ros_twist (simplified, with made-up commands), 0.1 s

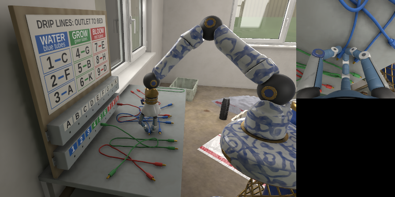R 452 -247 14, 0 1 -100, -98 22 0, 5, tips 0 -20 146, 5 3 146, -5 4 145. Base. Camera 608 530 529, -16 -90 -40, -98 18 0

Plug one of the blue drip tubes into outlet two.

twist: {linear: {x: -0.006, y: 0.004, z: 0.016}, angular: {x: 0.00, y: 0.00, z: 0.00}}
gripper: {position: 0.013}
thumb: {thumb_x: 0.000, thumb_y: 0.000, thumb_z: 0.000}
index: {index_x: 0.000, index_y: 0.000, index_z: 0.000}
middle: {middle_x: 0.000, middle_y: 0.000, middle_z: 0.000}
cmd_vel: {linear: {x: 0.000, y: 0.000}, angular: {z: 0.00}}
